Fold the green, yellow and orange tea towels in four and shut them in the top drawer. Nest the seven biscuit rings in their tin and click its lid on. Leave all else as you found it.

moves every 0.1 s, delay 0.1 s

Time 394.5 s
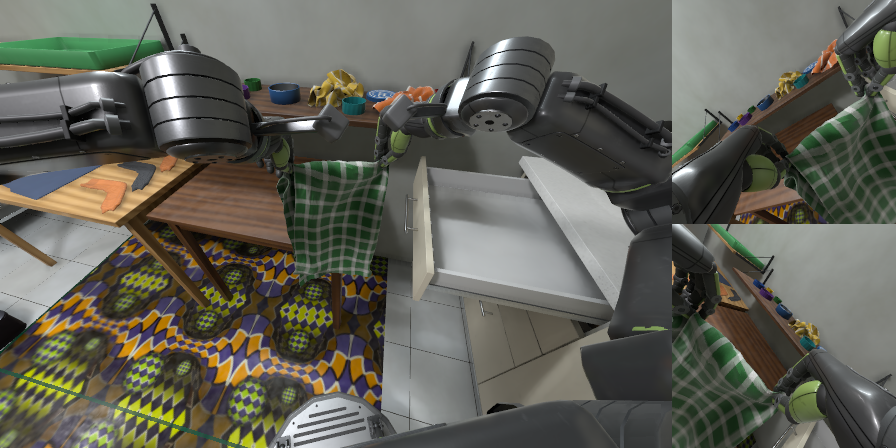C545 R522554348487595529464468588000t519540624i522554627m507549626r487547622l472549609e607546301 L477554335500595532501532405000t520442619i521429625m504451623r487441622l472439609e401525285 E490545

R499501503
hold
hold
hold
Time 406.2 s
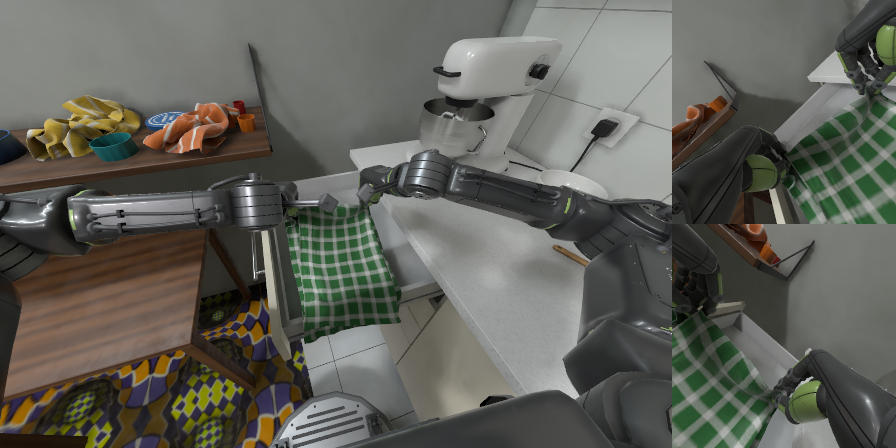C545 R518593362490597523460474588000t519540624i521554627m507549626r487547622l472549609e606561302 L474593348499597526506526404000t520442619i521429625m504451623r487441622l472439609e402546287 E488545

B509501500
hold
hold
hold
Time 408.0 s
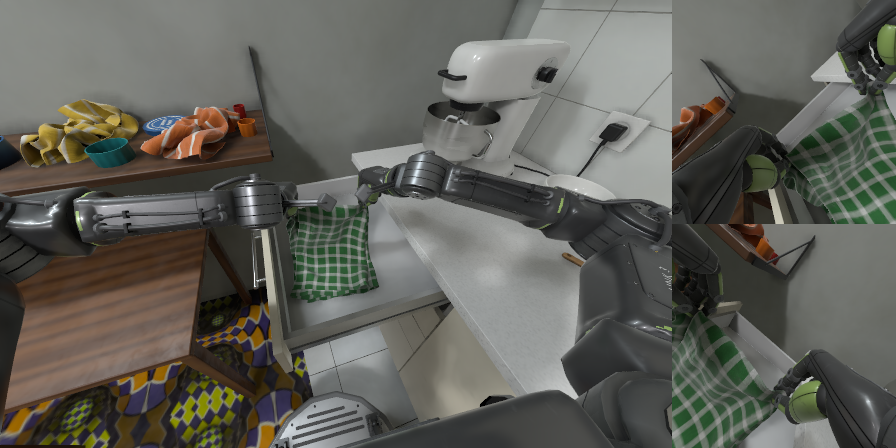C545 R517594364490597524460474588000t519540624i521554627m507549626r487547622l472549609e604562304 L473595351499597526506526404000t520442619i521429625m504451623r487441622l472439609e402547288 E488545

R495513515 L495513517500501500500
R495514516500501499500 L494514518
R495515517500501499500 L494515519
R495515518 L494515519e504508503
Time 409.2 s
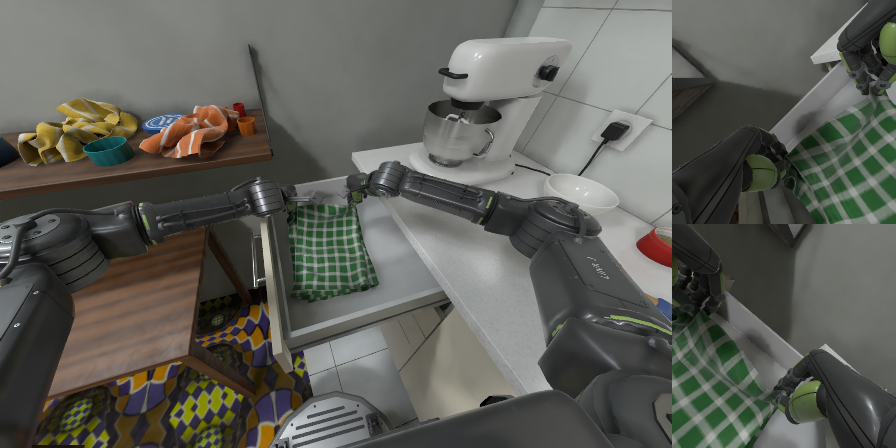C545 R512614388492598519463479591000t519540624i521554627m507549626r487547622l472549609e590570312 L467614377499597522503522403000t520442619i521429625m504451623r487441622l472439609e409558292 E488545

R496516517498501499500 L495516518499501500500
R496517517498502499500 L495516518498501500500
R495516516498502499500e478502508 L495516518498501500500e518507506
R496515516498501499500 L495517517
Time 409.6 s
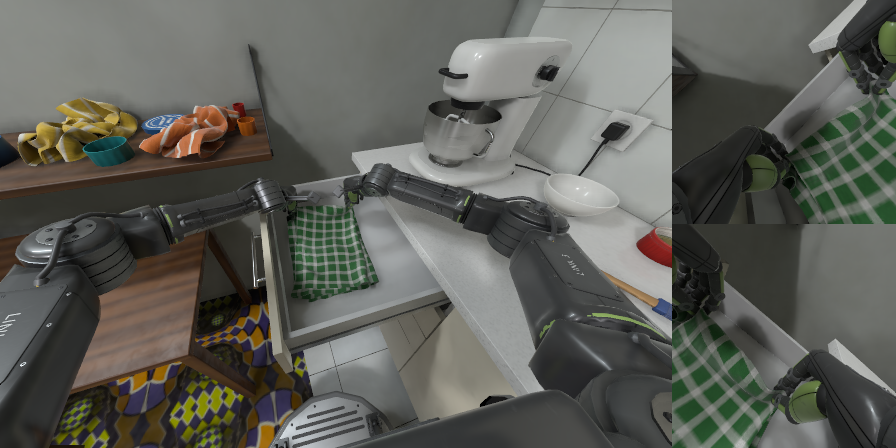C545 R510622395494599515465483592000t519540624i521554627m507549626r487547622l472549609e582573315 L465622385499598519502519402000t520442619i521429625m504451623r487441622l472439609e414563294 E488545

R496514515498501499500 L495515516499500499500
R497514513498501499500 L496514514498501499500
R497510510 L497509511499501500500
R498506507 L498507507
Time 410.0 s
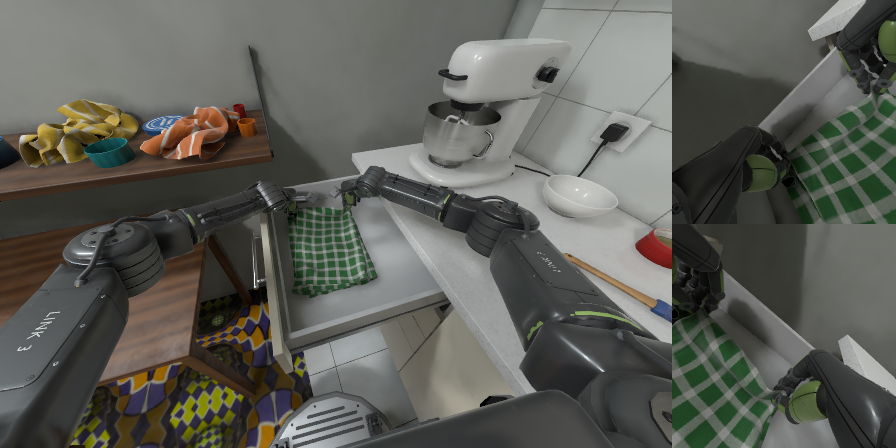C545 R509630402495599512466487593000t519540624i521554627m507549626r487547622l472549609e573574318 L463630392500599516500516401000t520442619i521429625m504451623r487441622l472439609e422567296 E488545

R499503503500500499500 L498503503
hold
hold
hold
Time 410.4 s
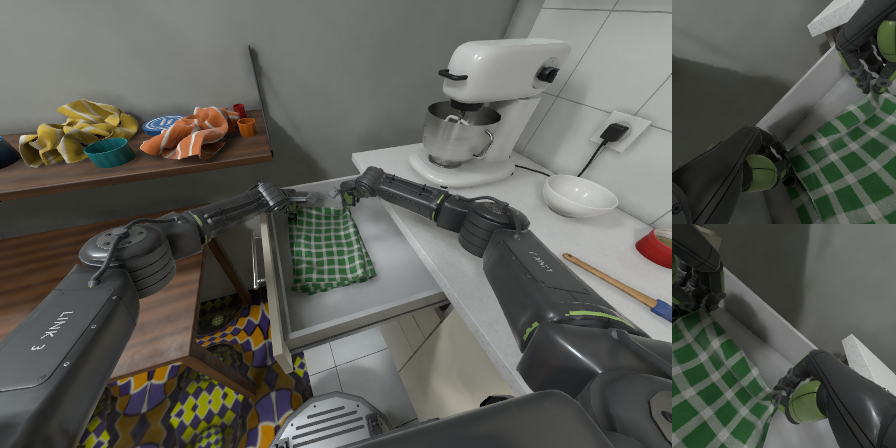C545 R508632403496599512465488593000t519540624i521554627m507549626r487547622l472549609e570575318 L463632393500599516500516401000t520442619i521429625m504451623r487441622l472439609e425569296 E488545

R499503501498501500500 L498503501498500500500
R498507503496501499500 L498507502496500500500
R498506502 L499505501497500500500
hold
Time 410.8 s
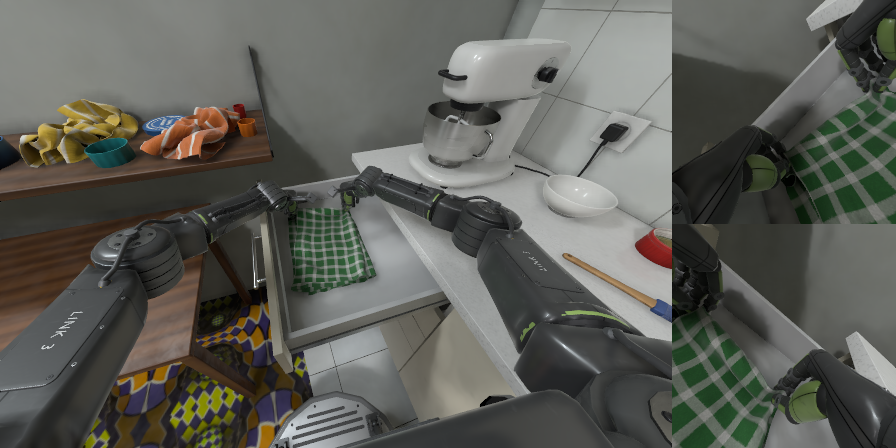C545 R508634404497600508466491594000t519540624i521554627m507549626r487547622l472549609e567575319 L462634394500599512500512401000t520442619i521429625m504451623r487441622l472439609e428570297 E488545

hold
hold
hold
hold
hold
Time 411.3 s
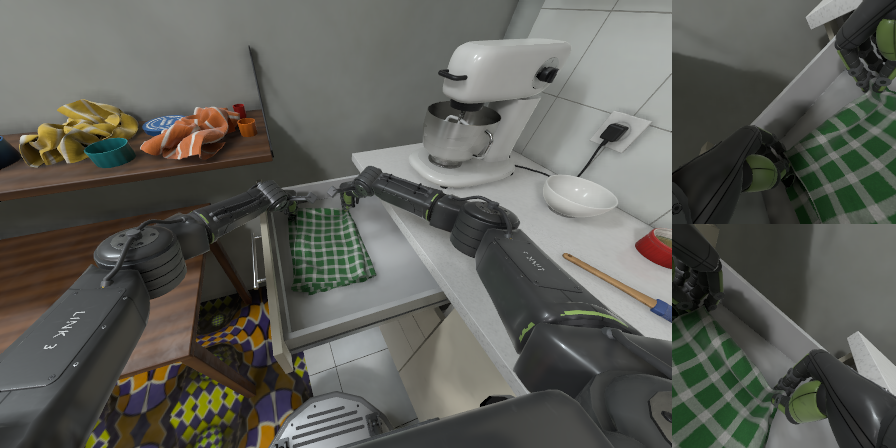C545 R508634404497600508466491594000t519540624i521554627m507549626r487547622l472549609e567576319 L462634394500599512500512401000t520442619i521429625m504451623r487441622l472439609e428570297 E488545

R500500498
hold
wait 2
Rt500526487i498481492m498492495r500502500l499502500 Lt499489493i500512497m500501499r500498500l500498500
Rt498508496i499496498m497505499r500507500l498510501 Lt497508501i500506499m500490502r500492500l500493500
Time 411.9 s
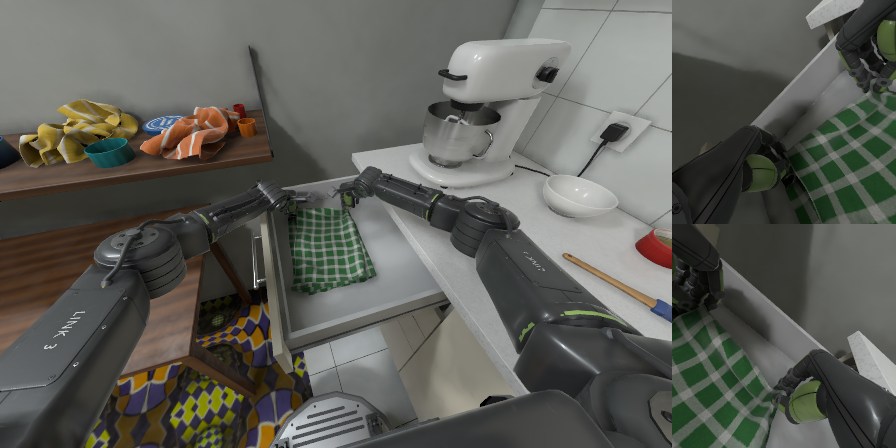C545 R508634404497600508466491594000t519540624i521554627m507549626r487547622l472549609e567576319 L462634394500599512500512401000t520442619i521429625m504451623r487441622l472439609e428570297 E488545

Rt496486500i500514499m497520500r499526502l499522501 Lt496524505i500499501m500481503r500488500l499488500
Rt496478501i499519498m498524500r499524500l500522500 Lt495537506i500496501m500477503r501491500l500487500
Rt497477501i500519498m499519500r501517500 Lt496535504m500482501r500491500l500491500
Rt499488501i500510500m500509500r501507499l501508499 Lt499519501m500491500
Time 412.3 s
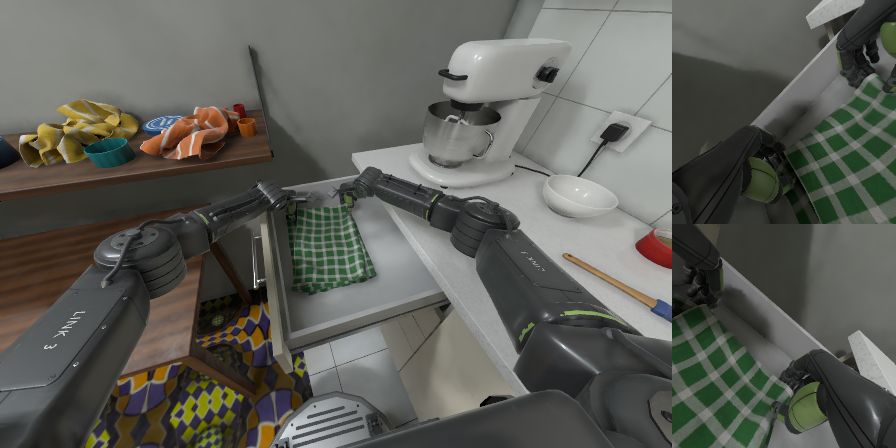C545 R508634404497600508466491594029t515525624i521569625m504569625r486571622l471571610e567576319 L462634394500599512500512401026t516470624i521427626m504431625r488430622l472426610e428570297 E488545

Rt500497500i500502500l501505499 Lt500506500
Lr500499500
hold
hold
hold
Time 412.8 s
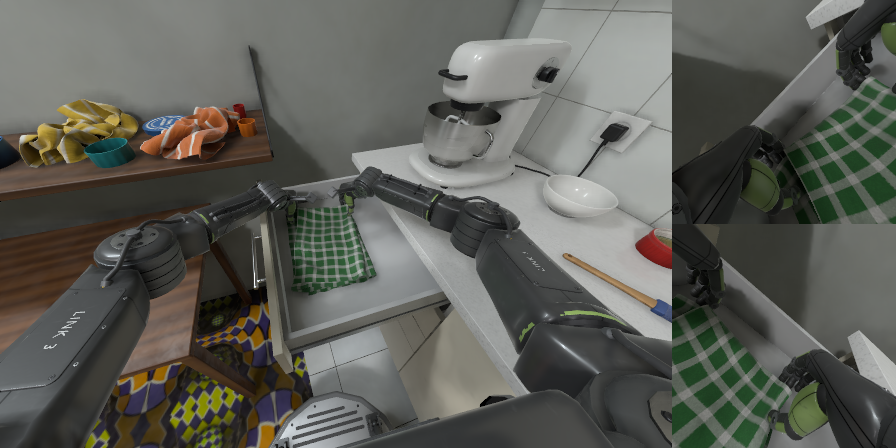C545 R508634404497600508466491594040t515519624i521574625m504575625r487575622l472577609e567576319 L462634394500599512500512401041t515481624i521425626m504425625r487425622l472424610e428570297 E488545

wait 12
R499498498 L500499498
hold
L500498497
hold
hold
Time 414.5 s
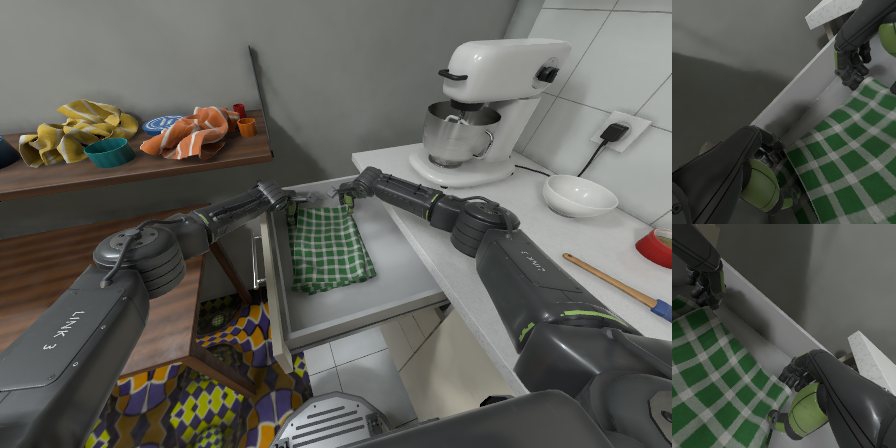C545 R508634404497600508466491594040t515519624i521574625m504575625r487575622l472577609e567576319 L463634394500599512500512401041t515481624i521425626m504425625r487425622l472424610e428570297 E488545

hold
R500491498502500501500 L499494497502500500500
R500484497505500502500 L500487496506500500500
R500476496508500503500 L500480493509500500500e481489498
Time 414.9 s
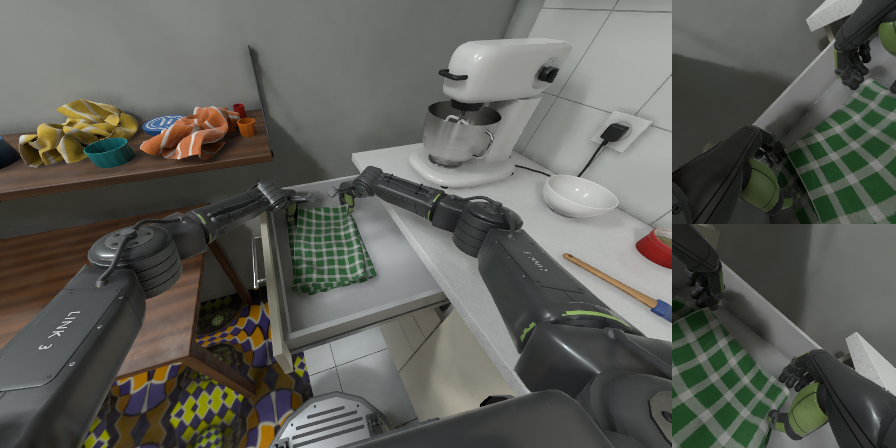C545 R508633404496600509466490594040t515519624i521574625m504575625r487575622l472577609e568575319 L463633394500599513500513401041t515481624i521425626m504425625r487425622l472424610e427570297 E488545

R501472493510500504500 L502476489511500500500
R504468485509500503500 L504473480510500500500
R506469475507499502500 L506473471507500500500
R507471469e530489490 L506475466504500500500
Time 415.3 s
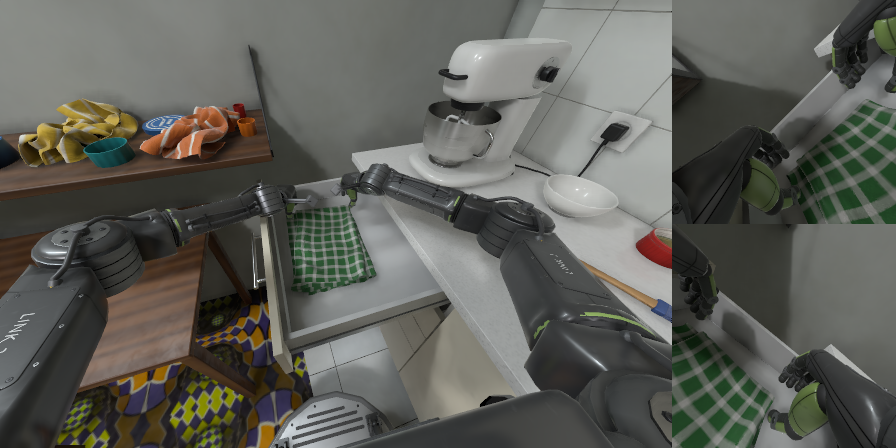C545 R509620400492597523467475591040t515519624i521574625m504575625r487575622l472577609e578574316 L464622388500596529500529404041t515481624i521425626m504425625r487425622l472424610e416565294 E488545

R508474466502500501500 L507477463e480487492
R509475465 L508479462501500500500e481487491
R509476464 L508480461e483489491
R509475464500500500500 L508479461e486490492
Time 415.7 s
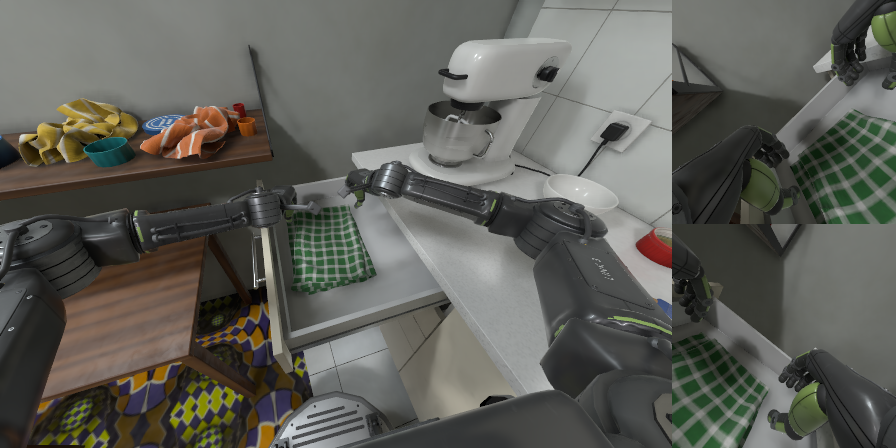C545 R513608386490596527467471590040t515519624i521574625m504575625r487575622l472577609e591570312 L467612373500594533500533406041t515481624i521425626m504425625r487425622l472424610e406559290 E488545

R508475464501500501500 L507478462500500500500e488489493
R508476465501499500500 L503479462e487487493
R508476465500498500500 L499478462
R508476467500497500500 L493475463
